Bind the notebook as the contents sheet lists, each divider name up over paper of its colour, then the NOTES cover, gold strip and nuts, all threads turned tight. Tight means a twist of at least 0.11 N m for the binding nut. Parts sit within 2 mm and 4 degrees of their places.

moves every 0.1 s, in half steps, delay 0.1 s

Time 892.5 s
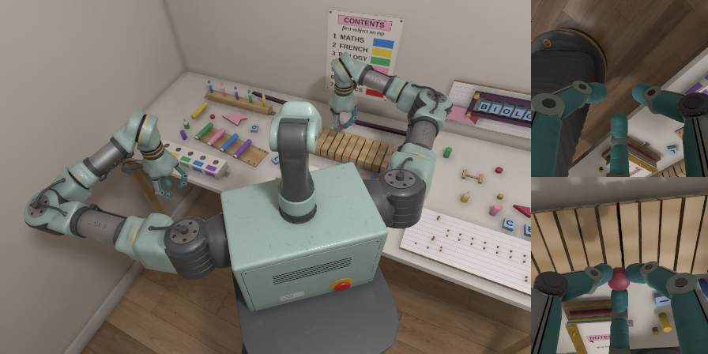C551 R545722479500600500553500415016t500484646i513508646m485509646e598670433 L413701404501600500431500572029t500523647i519489647m480489647e364660357

R431498456500446500500
R431496456500446500500
R432498454500446500500
R431498456499446501500
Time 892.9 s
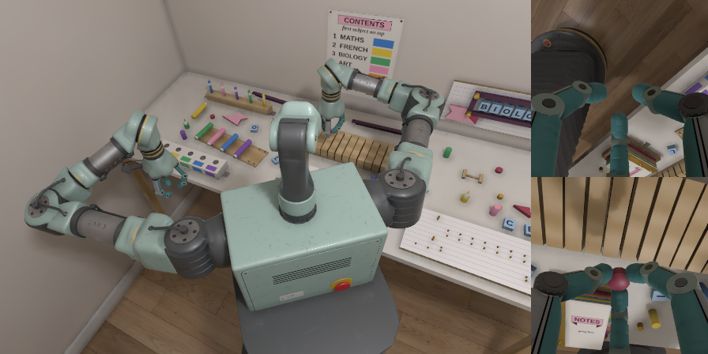C551 R534722473500600500575500434016t500484646i513508646m485509646e594669435 L413701404501600500431500572029t500523647i519489647m480489647e364660357

R432498457499446501500e456502517
R432498457500446500500e453504517
R432496457501446501500i484493491
R432498454501446501500
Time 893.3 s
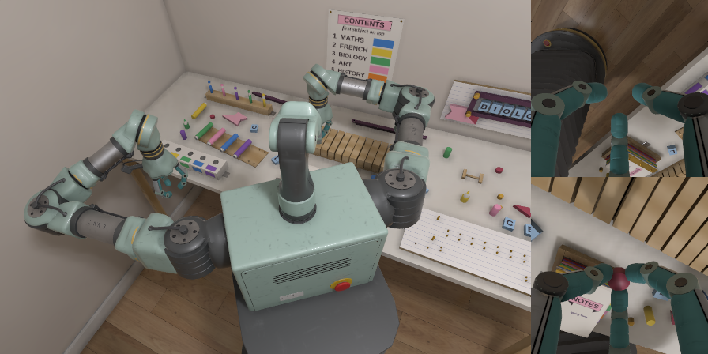C551 R524722467500600500591500458016t500484646i513508646m485508646e588669437 L413701404501600500431500572029t500523647i519489647m480489647e364660357

R433498456500446500500
R432500454500444500500
R431506456500444500500
R432510457499446501500
